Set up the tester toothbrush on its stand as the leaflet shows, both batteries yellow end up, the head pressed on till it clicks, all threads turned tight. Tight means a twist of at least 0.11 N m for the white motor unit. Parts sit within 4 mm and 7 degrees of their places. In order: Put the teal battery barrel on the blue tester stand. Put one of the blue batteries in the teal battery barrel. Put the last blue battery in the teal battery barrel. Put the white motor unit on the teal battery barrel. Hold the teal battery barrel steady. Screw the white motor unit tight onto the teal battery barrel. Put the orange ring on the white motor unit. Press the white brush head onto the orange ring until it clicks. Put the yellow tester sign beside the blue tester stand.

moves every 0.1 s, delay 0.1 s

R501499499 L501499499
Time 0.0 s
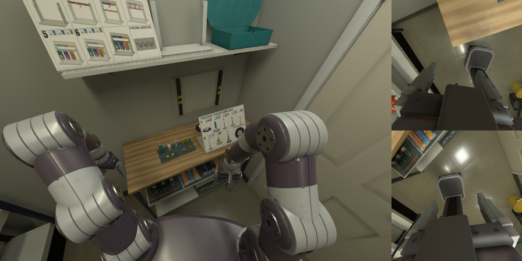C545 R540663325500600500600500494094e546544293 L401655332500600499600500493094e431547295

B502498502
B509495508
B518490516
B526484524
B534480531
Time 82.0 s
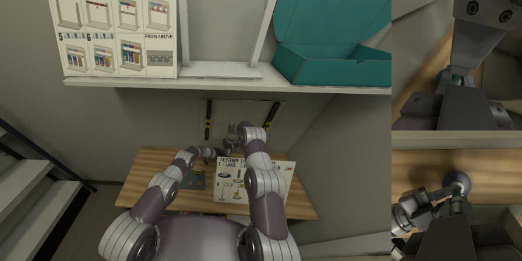C545 R560689388501600497600499500026e555591333 L563703385588547508512496401025e489630334

R499499499501554499500
R499499499501554500500
R499499499501555500500
R499499499501555499500
R498499499501554499500
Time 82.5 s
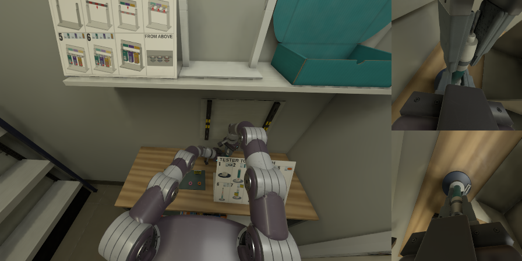C545 R560689387501600497550497413026e556591333 L563703385588548508512496401025e489630334

R498499499501554499500
R498499499501553499500
R498499499501545500511
R498499500501507501500
R499499500500467501500
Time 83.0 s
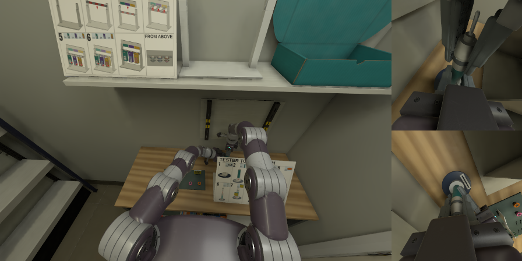C545 R560689387501600497455498411028e556591333 L563703385588547508512496401025e489630334

R500499499500449501500
R499499499500446502500
R499499499500446502500
R499499499500446502500
R499499499500446501500
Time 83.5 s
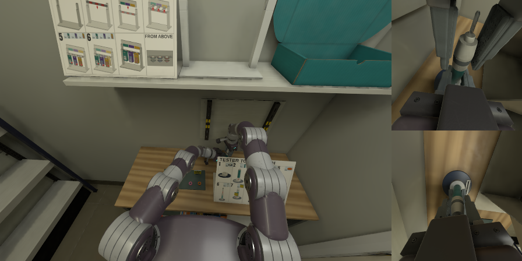C545 R560689388500600498538498408037e556591333 L563703385588547508512496401025e489630334

R499499499500446501500
R499499499499446501500
R499499499499446501500
R499499499500446501500
R499499499500446502500
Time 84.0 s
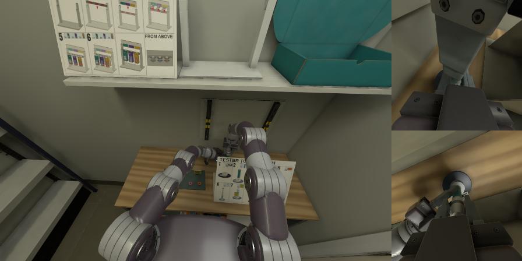C545 R560689388500600497599499487037e556592333 L563703385588547508512496401025e489630334

R498498499500446502500
R499499499500447501500
R499499499500447501500
R499499498500446501500
R499499498500446501500
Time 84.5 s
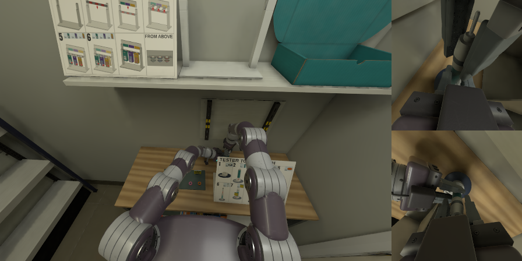C545 R559689388500600497562502578037e556592333 L563703385588547508512496401025e489630334

R499499498500446501500
R499499499500446502500
R499498499500454501481
R499499499500493500500
R499499500501533499500
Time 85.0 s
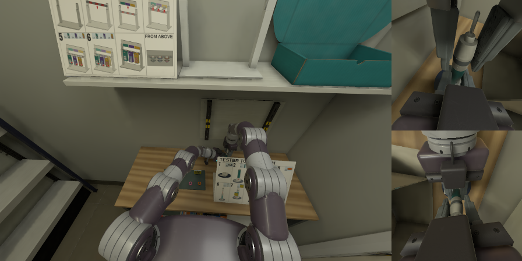C545 R559689387500600497468503595026e555591332 L563703385588547508512496401025e489630334

R499499500501551499500
R499499500501555499500
R499499500500555498500
R499499500500554499500
R500499499501554499500
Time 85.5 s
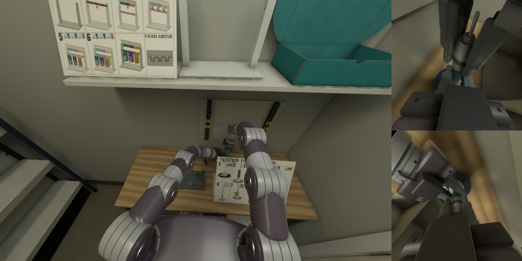C545 R559690388501600497551502586026e555592332 L563703385588547508512496401025e489630334

R500499499500554499500
R499499499500554499500
R499499499500554499500
R499499499500554499500
R499499499500554499500
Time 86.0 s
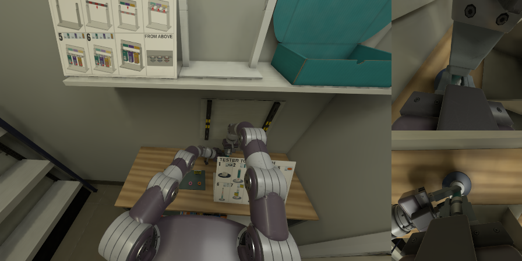C545 R560690388501600498600499499026e555592332 L563703385588547508512496401025e489630334

R499499498501554499500
R499499498501553499500e501498503 Le500502500
R499499499500545500500
R499499499500534500500
R499499499500495500500
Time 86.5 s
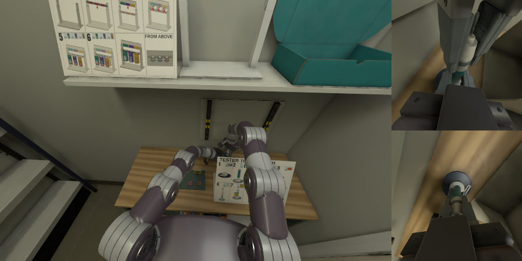C545 R560690387501600497555497417026e556591333 L563703385588547508511496401025e489630334

hold
hold
L499499498500501500500
hold
R499499499500499500518 L499499498500501500521
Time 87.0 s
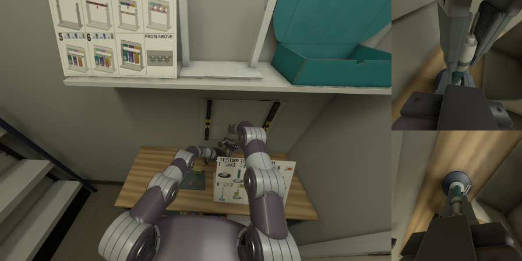C545 R560690388501600497558497419026e556591333 L563703385588547509512496401025e489630334

hold
L499498499
hold
R499497498 L498498498
R499489498 L491494497
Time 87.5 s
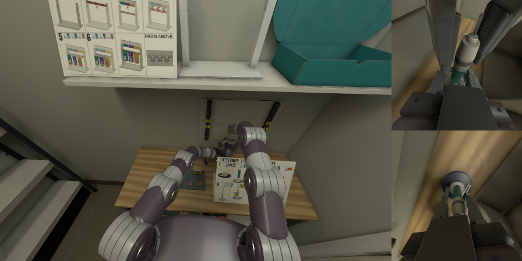C545 R560690388501600497559497419044e556591333 L563703385588547508511496401046e489630334

R499478499 L481489497500499500500
R497467498501499500500 L472481496
R493459495500497500500 L465475495
R482459490500494500500 L463471496500496501500
R470464485500491500497 L462470497500492502500
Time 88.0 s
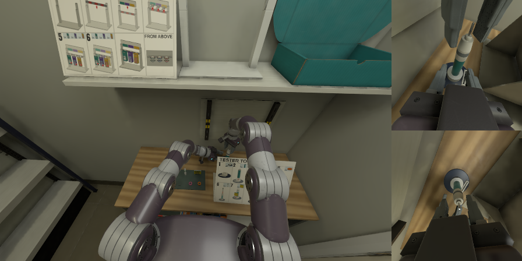C545 R559676387501600498561498421044e555581329 L551696384588547509513496401046e484615337

R462473481500489500500 L460469497499491502500
R456483478500487500500 L458471498499491501500
R454492477500486501500 L455477500499490501500
R453498476499486501496 L451484501500490502500
R455505475499485501500 L449492502500490502500
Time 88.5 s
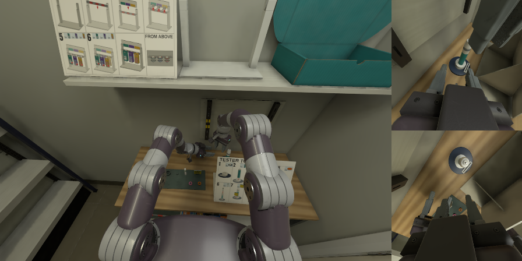C545 R538664377501600499577499436041e544567321 L529681384583549525531496405046e473591337

R457511473500485501500 L448498503499490502500
R462518470500486501500 L448502504499489502500
R467524468500487501500 L448506504500489502500
R474529467500488501500 L449510504500489502500
R480533467500489501500 L449511504500489502500
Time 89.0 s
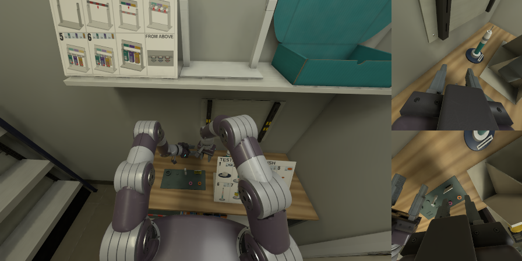C545 R516672362501600500591499459037e531565316 L501680387575552541549497413046e457586337

R486537467500490501500 L449512504499489502500
R491538469500492501500 L449513504499489502500
R495532475501494501500 L450513504500489502500
R499523481501495501500 L453511504500490502500
R500514489 L461508502500492502500
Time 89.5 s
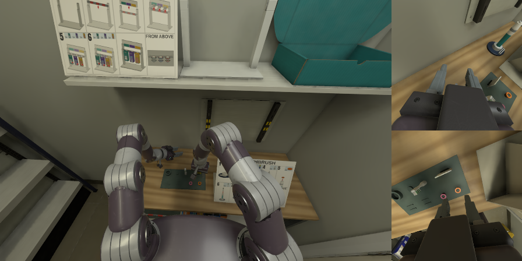C545 R509692346501600500597500475037e523573316 L474687390564554554566498425046e441590336

R501507496 L472505501500493501500
L484502501500496501500
L493500500
L498499499
R501500499
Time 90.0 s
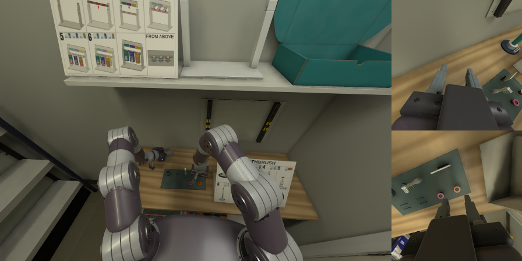C545 R508696344500600501597500477037e522576317 L460690391558555560572499431046e433592335

hold
hold
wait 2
R502499499 L502498499
L503498499
R502499499
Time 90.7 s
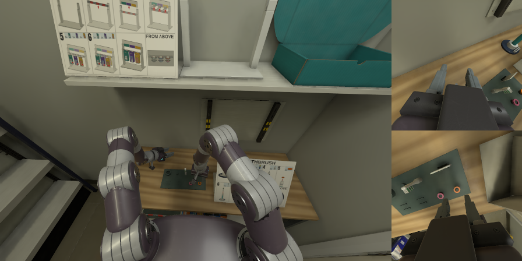C545 R509696344500600501597500477037e522576317 L460690391558555560573499431046e433592335

hold
hold
R501508501499500500500
R501517502
R501526501
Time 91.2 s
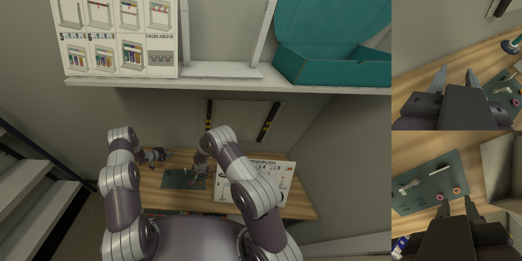C545 R509699345500600500597500477037e522577318 L460690391558555560573499431046e433592335

R501531500
R501528499
R501521498
R500512498501500500500
R500506499
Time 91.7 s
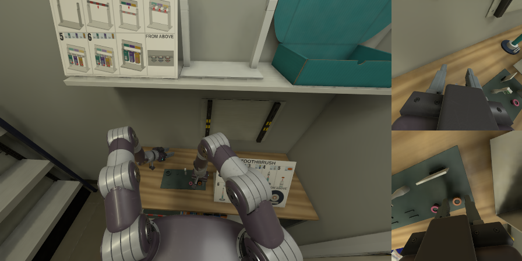C545 R509713345500600499597500477037e520590322 L460690391558555560573499431046e433592334

hold
hold
R502499499500500500463
hold
R501500499
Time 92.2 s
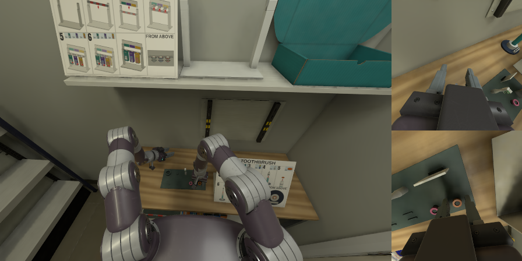C545 R509714345500600500597500477024e520592323 L460690391558555560572499431046e433592335

hold
hold
hold
R501493500500501500500
R502485503501503500500
R505477512502506499500
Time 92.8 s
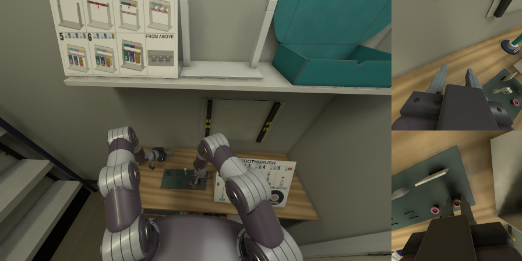C545 R509712345500600500597500476020e520591323 L460690391558555560572499431046e433592334

R509471521502510498500
R512466530502513498500
R513463535503515497500
R514463537503515496500
R515463538504515497500
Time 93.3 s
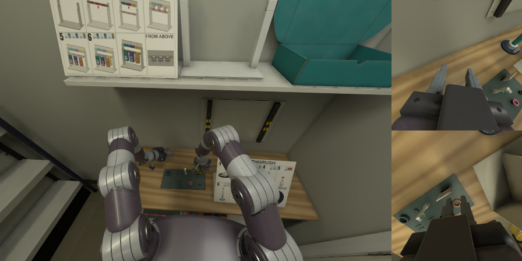C545 R514695360505600504589498455020e525580322 L460690391558555560572499431046e433592335

R518463537504516497500
R522465535503516497500
R530468532503517497500
R537472528504518496500
R544477522504519496500
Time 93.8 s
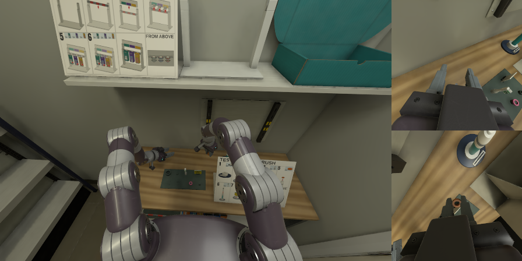C545 R527676380511599507570497429020e533575323 L460690391558555560572499431046e433592334

R549482516504520496500
R552488510504520497500
R553493505504519497500
R544497501503516497500
R532499498502512497500
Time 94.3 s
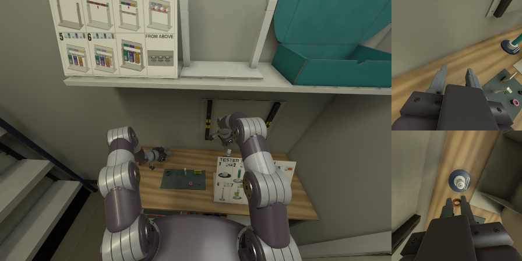C545 R554669387520598508539500408020e545573325 L460690391558555560572499431046e433592334

R517502497501506498500
R505503498
R500502499
hold
R500500499
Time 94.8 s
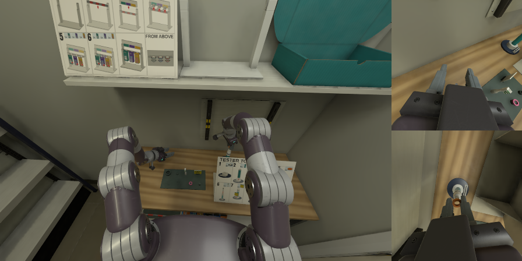C545 R560670386523597507532500405020e549574325 L460690391558555560572499431046e433592334

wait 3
R501500499
R501501499
R501503499500500499500
R501504499500500498500
R501504499501500498500
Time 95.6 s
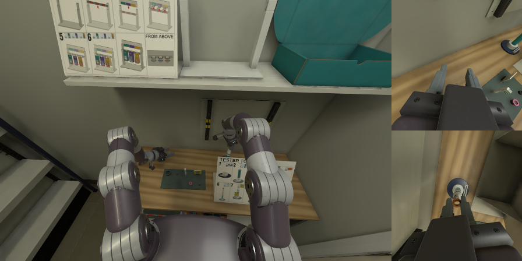C545 R561671387523597507532499405020e549575326 L460690391558555560572499431046e433592334

R500505499501500498500
R500505498501500498500
R500505498
R500504499
R501504499
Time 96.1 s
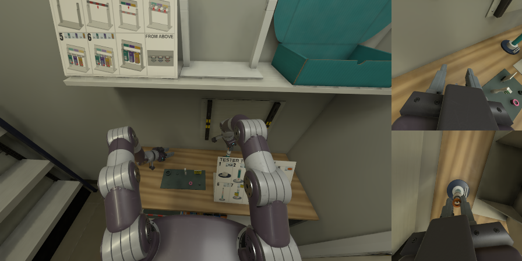C545 R560674387527596508532500405020e548576326 L460690391558555560572499431046e433592334

R501505499
R500505498
R500503498
R502502499
R504501500499500502500
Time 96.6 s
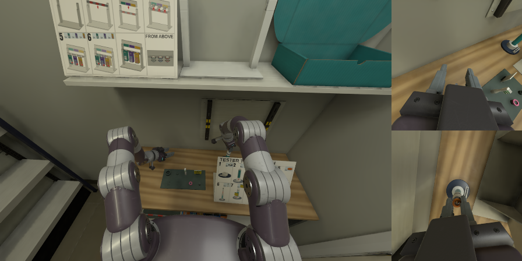C545 R560677386527596508532499405020e548578327 L460690391558555560572499431046e433592334

R503500500497501509500
R502501499495501515500
R501501499494500517500
R500501498495500516500
R499502499498500509500
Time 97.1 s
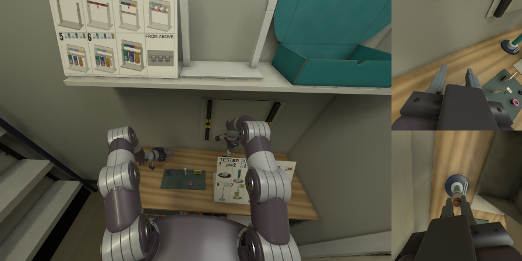C545 R561678387509600501531499405020e554581329 L460690391558555560572499431046e433592334

R499502499
hold
R500500498
hold
hold
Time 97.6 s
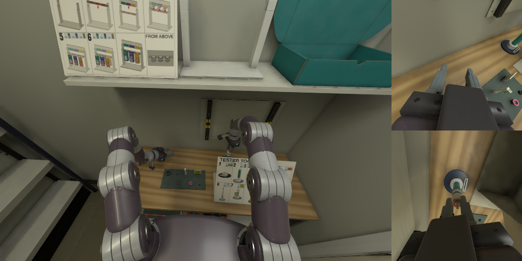C545 R561678387501600500531499405020e557582329 L460690391558555560572499431046e433592334

R501500499500500501516
hold
hold
hold
R500497499
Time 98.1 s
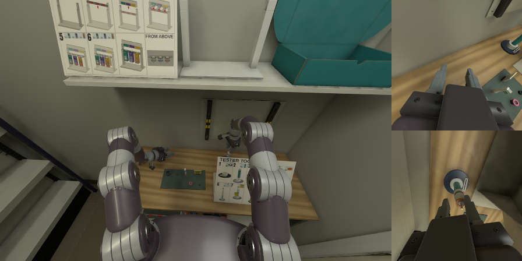C545 R561679387500600499531499405036e557582329 L460690391558555560572499431046e433592334

R500489499500499500500
R496483497500498500500
R486485494500494500500
R474492491501489499500
R462500487501483499500
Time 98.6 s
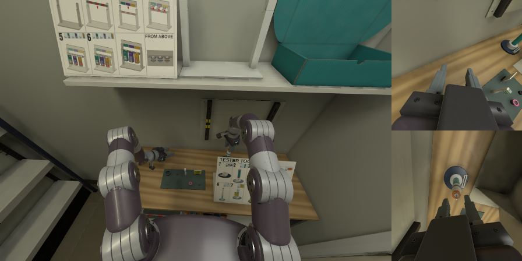C545 R556673385500600500538500408036e555578328 L460690391558555560572499431046e432592334

R454505484501479500497
R451509483500478500500
R451511484500478500500
R451512484501478500500
R451513483501478501500
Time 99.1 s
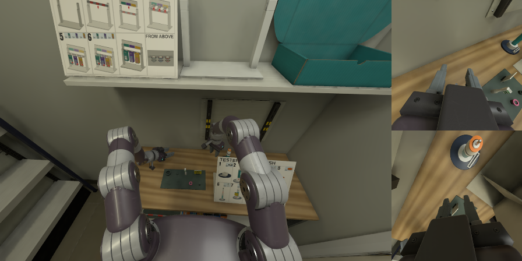C545 R531678378502600501571500430033e541575325 L460690391558555560572499431046e433592334

R451514483501478501500
R452515483501477500500
R452514484501477500500
R452514484500478500497
R453515484500478501500
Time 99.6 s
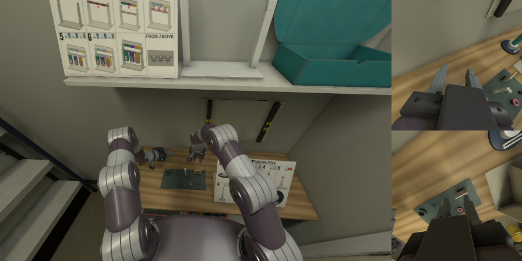C545 R503686369502600504594500467031e524579322 L460690391558555560573499431046e433592334

R457515486501480501500
R468512490501485501500
R480509493501491501500
R491506496501496501500
R498504499
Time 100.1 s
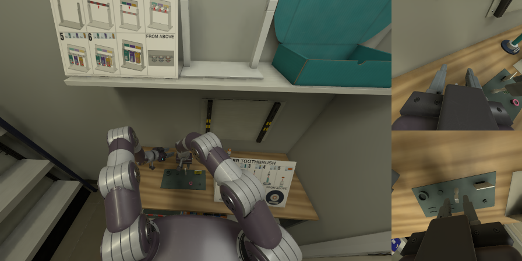C545 R485693364501600505600500494030e512586319 L460690391558555560573499431046e433592335

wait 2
R501499499500500500500
hold
R501502498
R501511498
R501522498500499500500
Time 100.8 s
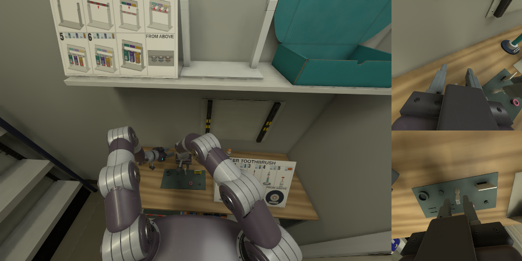C545 R485694364500600505600500495030e511588319 L460690391558555560572499431046e433592335

R501532499
R501537499
R502532498
R501523499
R501512499
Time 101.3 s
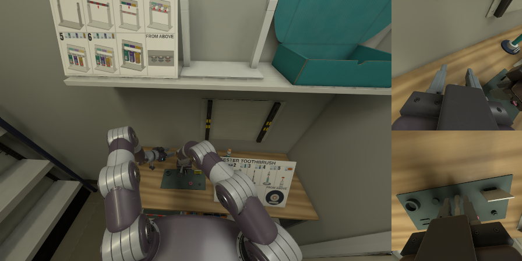C545 R485711363501600505600500496030e510602322 L460690391558555560573499431046e433592334

R501505498
hold
hold
R501499500500500500470
hold
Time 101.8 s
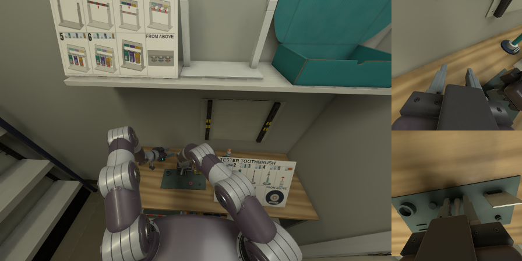C545 R485715363500600505600500496030e509605322 L460690391558555560572499431046e433592334

R501500499
hold
hold
hold
R501489499
R502477499
